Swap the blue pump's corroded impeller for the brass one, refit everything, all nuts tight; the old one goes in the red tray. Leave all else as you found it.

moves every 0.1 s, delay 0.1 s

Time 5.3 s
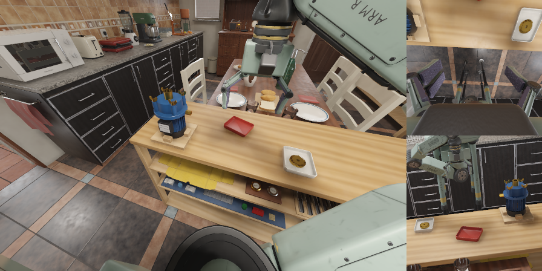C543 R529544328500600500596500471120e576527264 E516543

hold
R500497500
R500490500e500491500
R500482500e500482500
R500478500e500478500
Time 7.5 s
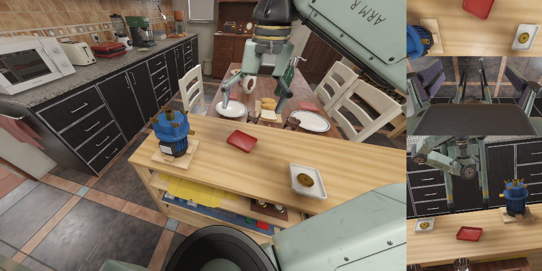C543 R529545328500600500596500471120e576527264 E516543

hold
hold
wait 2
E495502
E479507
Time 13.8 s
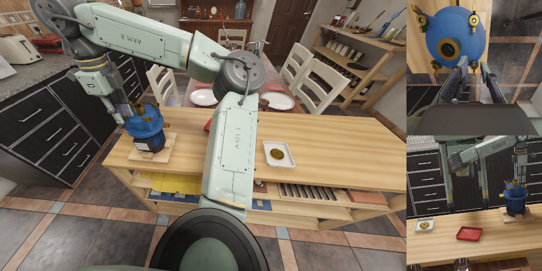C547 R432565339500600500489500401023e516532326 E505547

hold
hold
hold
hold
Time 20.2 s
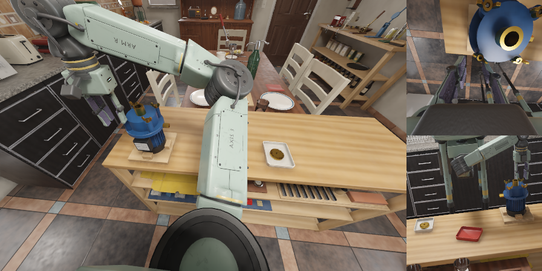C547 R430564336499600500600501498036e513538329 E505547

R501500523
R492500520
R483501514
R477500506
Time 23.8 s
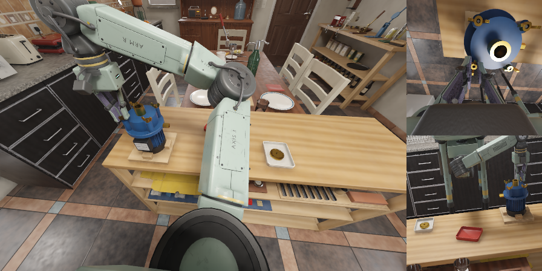C547 R432563339500600500600500498011e514538329 E505547

hold
hold
hold
R500487501
R504476505500502500500
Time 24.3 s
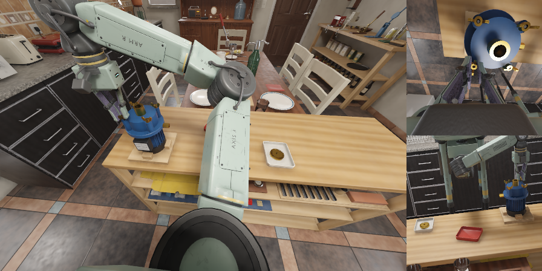C547 R432563339500600500600500498011e514537329 E505547

R518476519500508500500
R534486535500514500500
R543495545500517500500
R546502548500519500500
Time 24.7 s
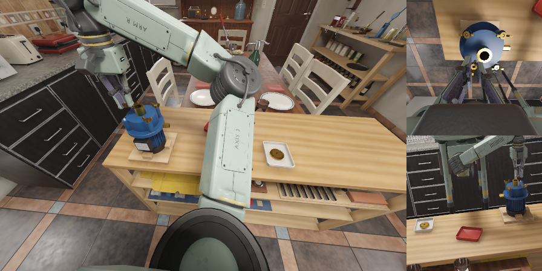C547 R441554349499600500599501484011e520535327 E505547

R544511546500519499500
R542520544501519499500
R537533539501520499500e526505492
R530545532501519500500e525506492
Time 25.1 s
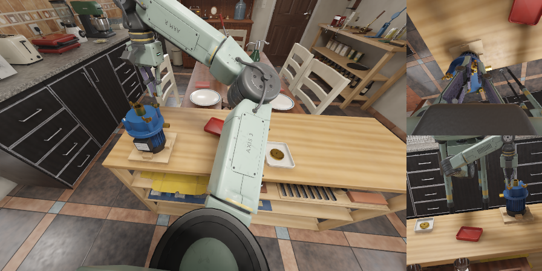C547 R460560368499600499590500457011e530538324 E505547

R527553528501520500500e523515496
R524557526501519500500
R521559522500518500500
R517559518500516500500
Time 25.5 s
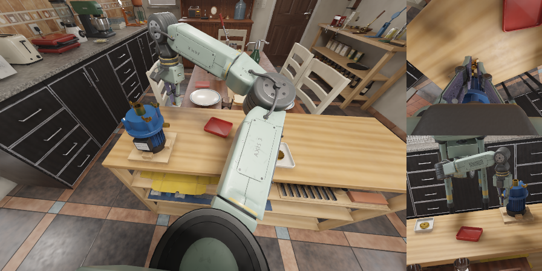C547 R471582379500600500575500433011e539546324 E505547

R511559511501510500500
R505556505501504500500
R501544500
R500531499
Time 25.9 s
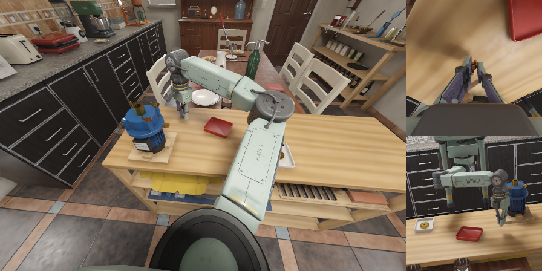C547 R475606383500600500566500425011e543557325 E505547

R499518500
R500509500500500500515
hold
hold
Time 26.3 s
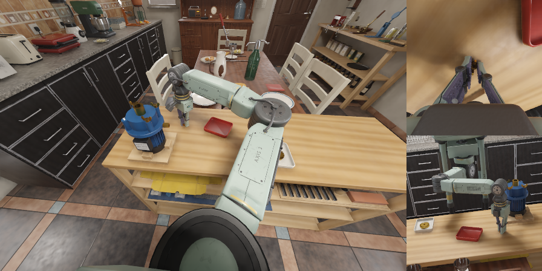C547 R475613383500600500566500425013e543560325 E505547

hold
hold
hold
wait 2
R500488500
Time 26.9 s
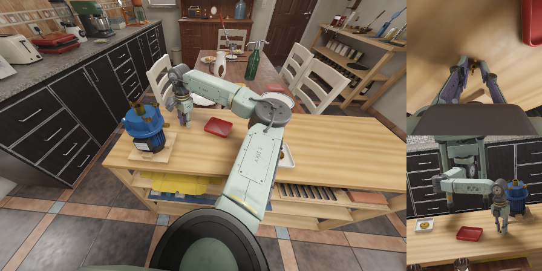C547 R475613383500600500566500425026e543560325 E505547

R500475500
R499465500
R500462500500501500500
R498456497500504500500
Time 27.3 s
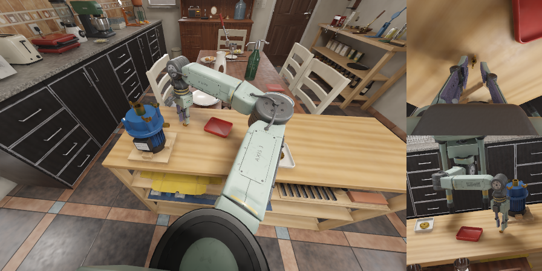C547 R475605383500600500566500425026e543555325 E505547

R496453491500507500500
R492449484500513500500
R489447477500517500500
R486446473500520500500
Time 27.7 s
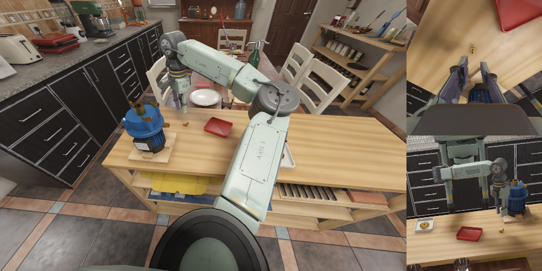C547 R473585380499600500557501418026e540545323 E505547

R485448470500520500500
R484454466499520500500
R481460461499521500500
R478472455499521500500e494483493
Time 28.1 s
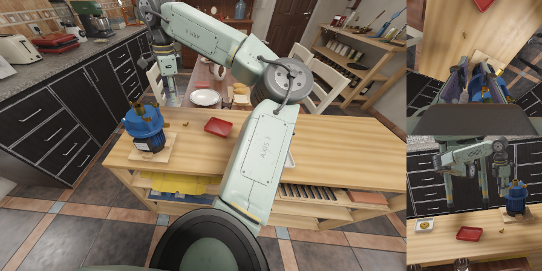C547 R467563367499600501531501405026e537531318 E505547

R475484450499520500500e496490496
R476495451499518500500e496497500
R479500456499516500500e495500502
R484503467499513500500e496500502
